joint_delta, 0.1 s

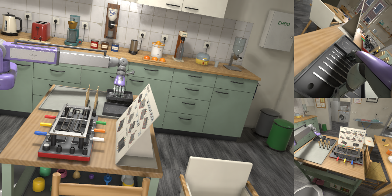R joints 1 89 308 -36 -97 102, 825 -126 902, 0 0 -100, -25 -97 0, 93, tips 15 -19 116, 21 122 106, 4 122 111, -12 122 108, -30 119 84. Torso joints 622. Base. Camera 293 -1866 1580, 36 87 -34, 93 -33 17

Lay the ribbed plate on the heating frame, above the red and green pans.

R501512498499490492500t507467469i500508495m498516490r498516487l500500500 B500500500
